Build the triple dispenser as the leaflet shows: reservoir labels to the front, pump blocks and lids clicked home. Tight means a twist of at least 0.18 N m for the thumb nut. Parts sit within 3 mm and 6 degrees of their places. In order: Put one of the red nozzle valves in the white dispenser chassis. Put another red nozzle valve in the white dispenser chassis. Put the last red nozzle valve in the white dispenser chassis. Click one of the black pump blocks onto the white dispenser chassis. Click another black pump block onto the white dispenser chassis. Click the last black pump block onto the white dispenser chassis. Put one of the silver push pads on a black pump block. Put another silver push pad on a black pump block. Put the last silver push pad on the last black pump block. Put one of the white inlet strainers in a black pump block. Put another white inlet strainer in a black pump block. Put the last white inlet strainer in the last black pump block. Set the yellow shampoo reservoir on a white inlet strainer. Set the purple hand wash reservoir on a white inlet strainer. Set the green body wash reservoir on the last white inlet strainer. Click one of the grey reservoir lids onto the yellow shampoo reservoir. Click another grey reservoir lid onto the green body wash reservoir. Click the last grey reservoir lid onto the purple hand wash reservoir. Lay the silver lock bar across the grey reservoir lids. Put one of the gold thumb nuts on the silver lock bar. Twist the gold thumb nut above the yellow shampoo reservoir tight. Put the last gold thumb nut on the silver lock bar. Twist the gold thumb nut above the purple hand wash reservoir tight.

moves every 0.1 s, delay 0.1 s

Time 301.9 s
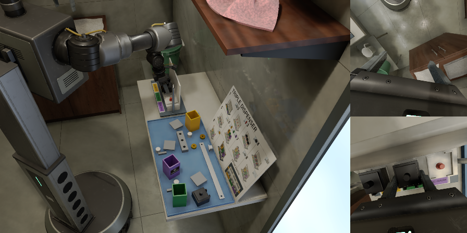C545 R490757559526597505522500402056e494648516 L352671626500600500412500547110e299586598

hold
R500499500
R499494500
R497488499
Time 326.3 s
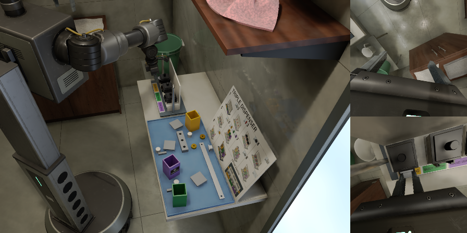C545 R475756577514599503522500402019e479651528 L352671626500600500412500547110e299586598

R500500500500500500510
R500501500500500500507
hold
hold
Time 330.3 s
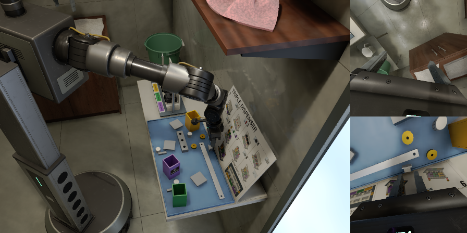C545 R547760462506600501490500600029e517642429 L353671626500600500412500547110e299586598

R501510499
hold
hold
hold
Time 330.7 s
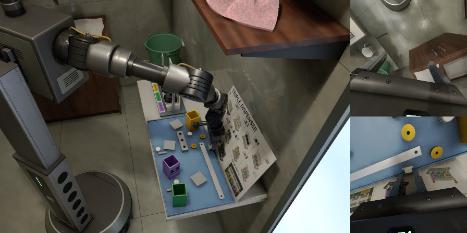C545 R548763461507600500491500600029e518645432 L352671626500600500412500547110e299586598

hold
R499503501
R498506501
R498509500
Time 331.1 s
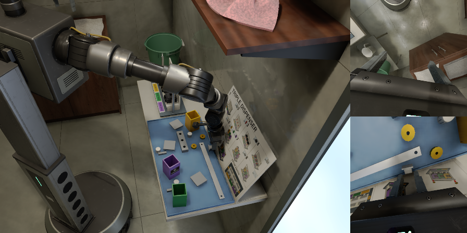C545 R548764461507600500491500600029e518645432 L352671626500600500412500547110e299586598

R499509500
R500508500
R500505500500500500480
hold
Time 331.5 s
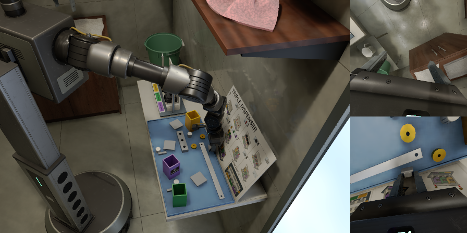C545 R548768462507600500491500600029e518648434 L352671626500600500412500547110e299586598

hold
R500500500
R500499500
R499493500
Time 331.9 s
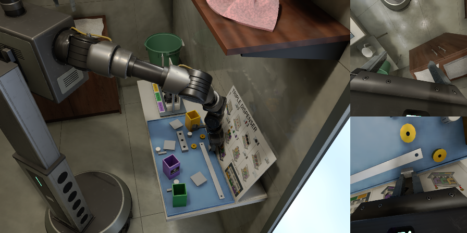C545 R548768461507600500491500600019e517648434 L352671626500600500412500547110e299586598

R497486500500499500500
R488477504500495500500
R477471509500490500500
R467470516500481500500
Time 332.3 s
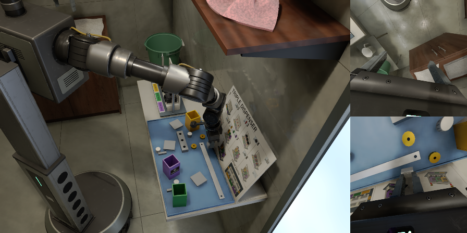C545 R544761463507600501486500599019e517644431 L353671626500600500412500547110e299586598

R461473521500472501500
R461478525500466501500
R464483526500463501500
R467486527500462500500e503496509
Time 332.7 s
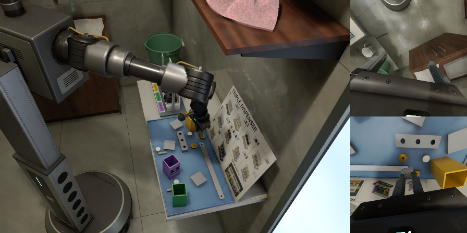C545 R529750472506600504447500585019e517639425 L352671625500600500412500547110e299586598

R468487528500463500500
R469488531500463500500
R469489531499463501500
R470490533500463501500
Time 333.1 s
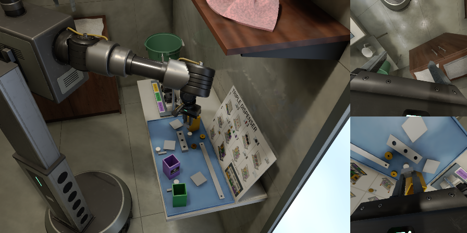C545 R518746482504600506414500551019e518638430 L353671626500600500412500547110e299586598

R470491533500463500500
R471492533500463500500e504501535
R472492534500464500500
R472492535500463500500
